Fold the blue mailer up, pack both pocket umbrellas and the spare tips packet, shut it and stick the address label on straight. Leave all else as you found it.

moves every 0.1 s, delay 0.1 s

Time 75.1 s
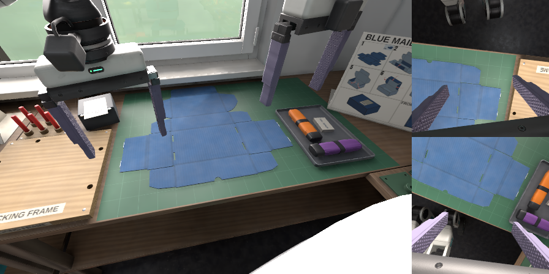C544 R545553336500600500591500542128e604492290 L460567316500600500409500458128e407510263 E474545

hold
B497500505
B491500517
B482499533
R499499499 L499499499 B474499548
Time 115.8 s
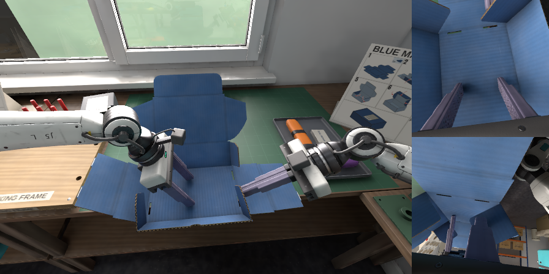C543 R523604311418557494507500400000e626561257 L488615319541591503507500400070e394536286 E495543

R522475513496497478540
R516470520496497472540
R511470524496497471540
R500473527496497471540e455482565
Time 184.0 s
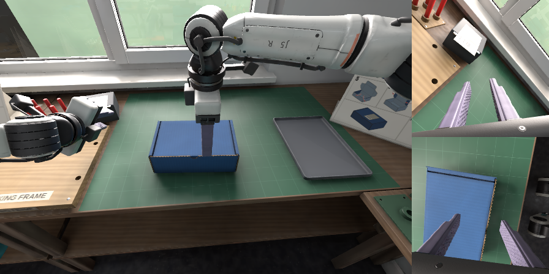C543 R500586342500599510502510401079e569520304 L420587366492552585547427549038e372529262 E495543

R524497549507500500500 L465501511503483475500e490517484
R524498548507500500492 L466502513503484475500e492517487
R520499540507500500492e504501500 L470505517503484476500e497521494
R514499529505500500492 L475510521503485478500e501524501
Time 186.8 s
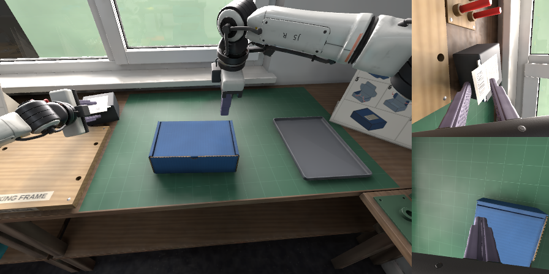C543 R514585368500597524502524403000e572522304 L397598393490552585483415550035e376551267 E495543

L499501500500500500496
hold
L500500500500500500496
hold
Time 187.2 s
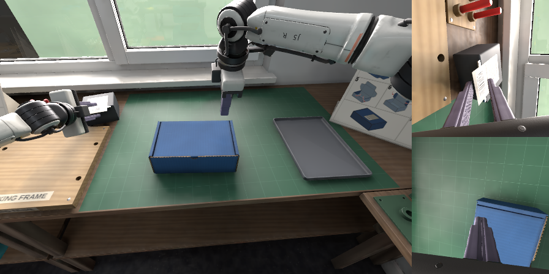C543 R514585368500597524502524403000e572522304 L397598393490552585483415550026e375551267 E495543

L500500500500500500496
hold
L500500500500500500496
hold
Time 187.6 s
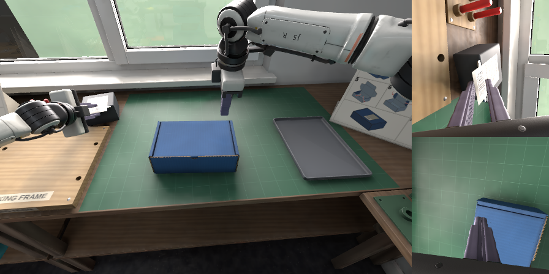C543 R514585368500597524502524403000e572522304 L397598393490552585483415550018e375551267 E495543

L500500500500500500496
hold
L500500500500500500496
hold
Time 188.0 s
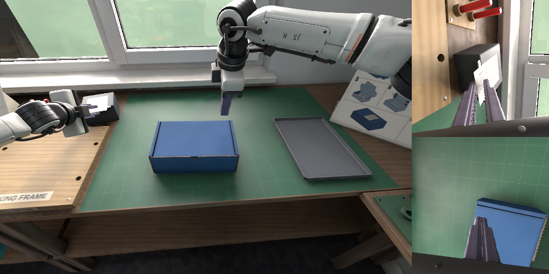C543 R514585368500597524502524403000e572522304 L397598393490552585483415550010e375551267 E495543

L500500500500500500497
hold
L500503499499500500497
hold
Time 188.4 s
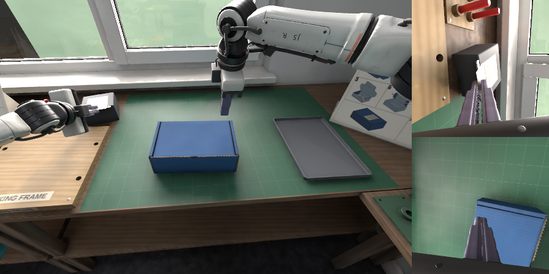C543 R514584368500597524502524403000e572522304 L397596393490551586484414549001e375551267 E495543

hold
L501508497
L501505497
L501500498
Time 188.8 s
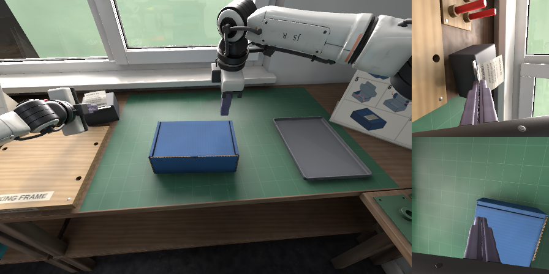C543 R514585368500597524502524403000e572522304 L397596393490550586484414548000e375551267 E495543

L501492498
L501482498
L500475496
L500475494
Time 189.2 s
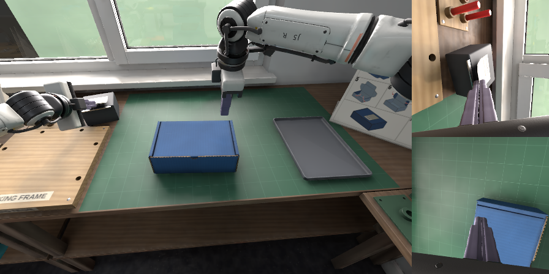C543 R514585368500597524502524403000e572522304 L397591392490552585483415550000e375549266 E495543

L500484496
L500495499
hold
hold
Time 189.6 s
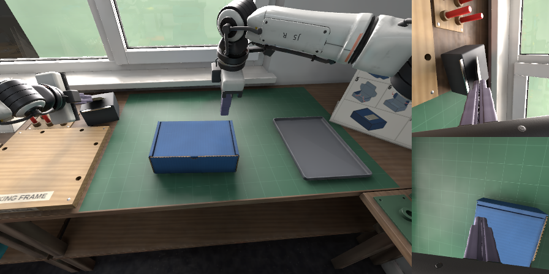C543 R514585368500597524502524403000e572522304 L397585391490552585483415550000e374547265 E495543

L517487484500502500500e494492492
L536475469499504500500e491487488
L549477467498506500500e494489492
L556488473497508499500
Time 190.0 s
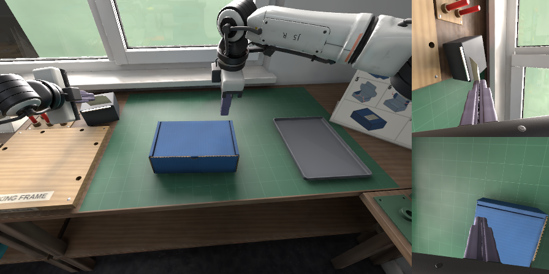C543 R514585368500597524502524403000e572522304 L407578382494553585486415551000e371544262 E495543

L560495477496509499500
L562498479496509500500
L563499480497508500500e513497520
L563500480497508499500e516497522
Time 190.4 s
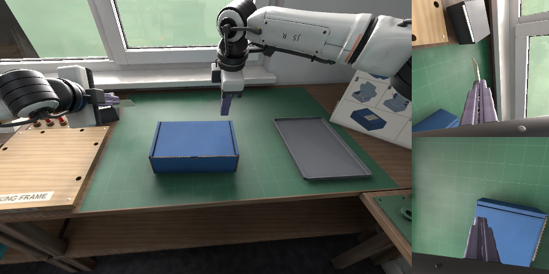C543 R514585368500597524502524403000e572522304 L434576372505557582492418557000e373543266 E495543

L562498480497509499500e517498522
L562499480497508499500e521497525
L562500481498506500500e529498530
L563500482499504500500e535502532
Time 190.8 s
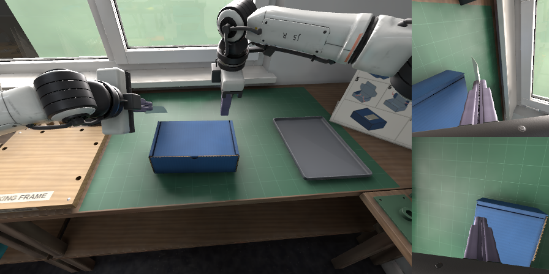C543 R514584368500597524502524403000e572521304 L461575362515560579498421561000e382541276 E495543

L563500485e546511534
L561501487e550520531
L551502490e546521523
L538502494
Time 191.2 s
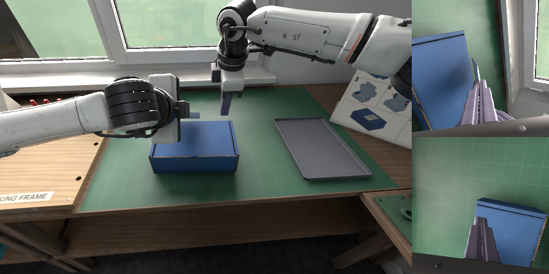C543 R514585368500597524502524403000e572522304 L488576355517560578500421561000e401546290 E495543

L521501497
hold
hold
hold
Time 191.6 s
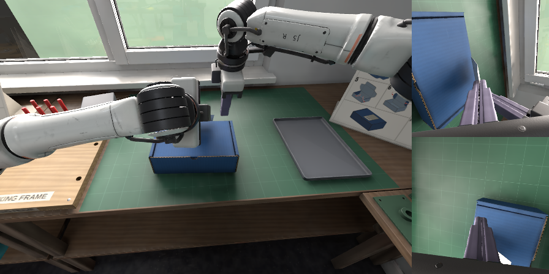C543 R514585368500597524502524403000e572522304 L495576354516560578500421561000e411549294 E495543

L501509497
R498500500 L501519493
R489502499500501500500 L501526488e499519496
R478504497 L500528483e499528493
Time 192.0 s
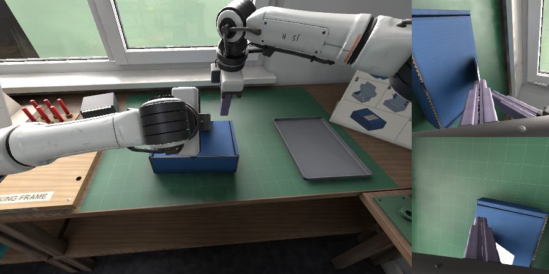C543 R513585368500597524502524403000e572522304 L496581352516560578500421561000e411552293 E495543

R469508495 L500525482e500529492
R465512495 L500520484e501525492
R470517497 L501514489e501517494
R478519499 L500509494499500500500e501510496
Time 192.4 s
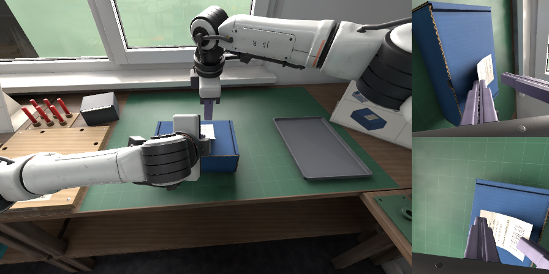C543 R500589366500597524502524403000e562523306 L496591345517560578500421561000e411563290 E495543

R488519499
R496517499
R500513500
R501508501 L500500500500500500509
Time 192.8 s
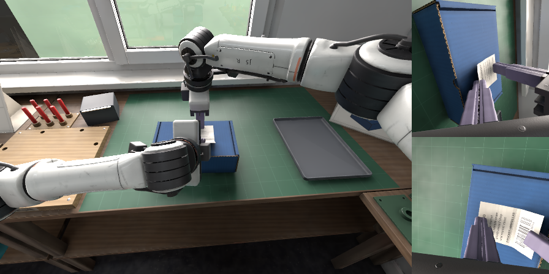C543 R495597366500597524502524403000e556527307 L496593344517561578500421562000e411566289 E495543

R501508501
hold
R501508501500501500500
hold
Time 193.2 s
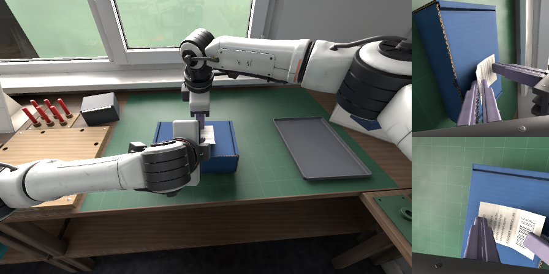C543 R495597366500597524501524403000e557528307 L496593344517561578499421561009e410566289 E495543

hold
L500500501500500500503
L500499501
L500496499
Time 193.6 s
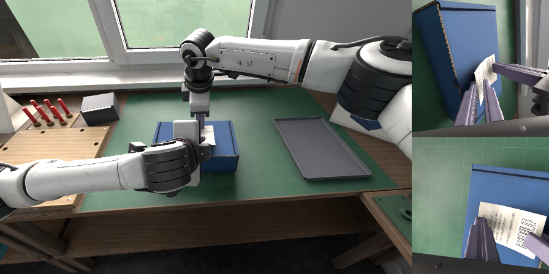C543 R495597366500597524501524403000e557528307 L496593344517561578500421561012e410566289 E495543

L499492493498503500500
R501506500 L495489487497506500500
R501498494 L486487485495510500500
R501491487 L477486487493513501540
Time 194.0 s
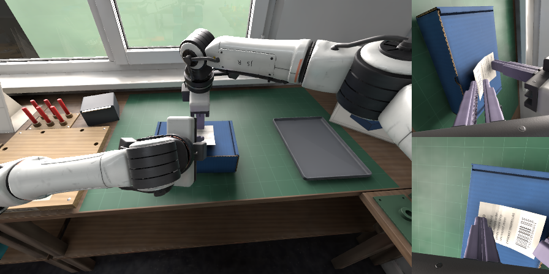C543 R495597366500597524501524403000e557528307 L494589339522563575504423564012e408564289 E495543

R501491479 L463485491494512501540
R501497476 L452486497496508500540e447481465
R500509483 L447488502497505500540e450481460
R500516494 L447489506498505501535e458482459
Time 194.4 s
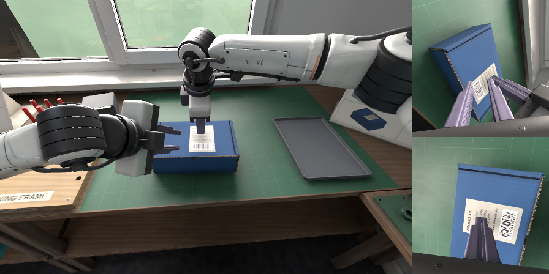C543 R495595357500597525501525403000e562525306 L476582337532569566514428568040e387557278 E495543

R500512499 L448490510498505501500e466484460
R500506499 L449490513497505500500e473485463
R501498495 L448492515497505501500
R501490488 L450491514498505501500
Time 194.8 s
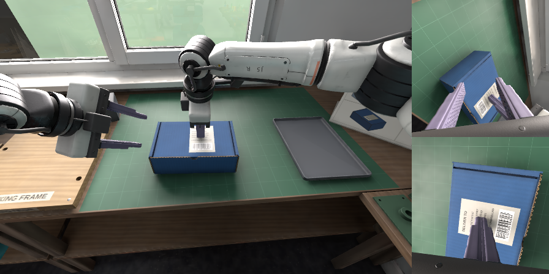C543 R495597356500597525500525403000e563526306 L454578342536571560520431570064e371550261 E495543

R501490480 L459492511498504501500
R501497475 L469494508
R500510483 L483497505499501500500
R500518495
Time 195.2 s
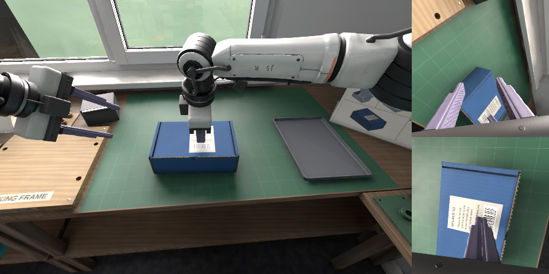C543 R496595347500597525501525403000e566524306 L437575346538573557524433570064e366546252 E495543

R500514500
R501506500
R502495500
R505481500499500500540
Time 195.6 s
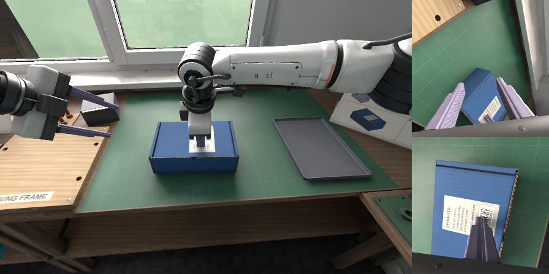C543 R496597347500597525501525403000e566525306 L437575346539573556524433570064e366546252 E495543

R516465500500500500540
R530460499500500500540
R542465499500500500540
R549473498500500500540
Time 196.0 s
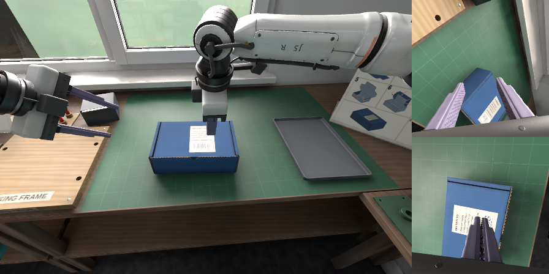C543 R505583346500597524501524403013e573519303 L437575346539573556524433570064e366546252 E495543

R552477498500500500540
R550478498
R542481499499500499500e529493483
R531487499
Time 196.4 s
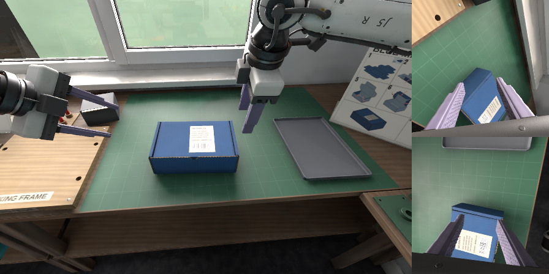C543 R527573345499597525501525403064e592516296 L437575346539573556524433570064e366546252 E495543

R516493500
L500500500
R501500500
hold
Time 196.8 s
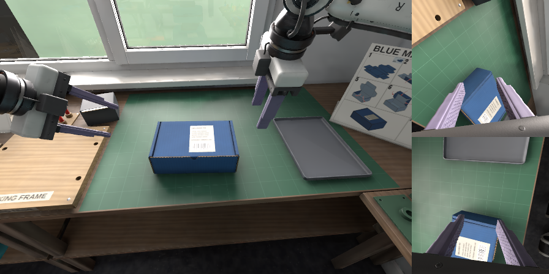C543 R533570345500597524501524403064e598515292 L437575346539573556524433570064e366546252 E495543

hold
hold
hold
hold
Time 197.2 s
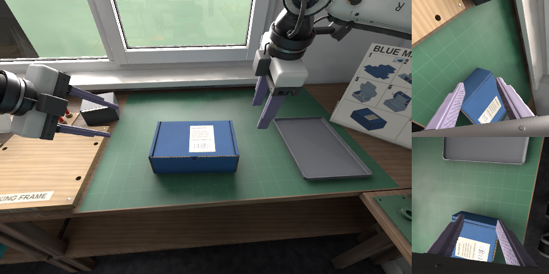C543 R533570345500597524501524403064e598514292 L437575346539573556524433570064e366546252 E495543

hold
hold
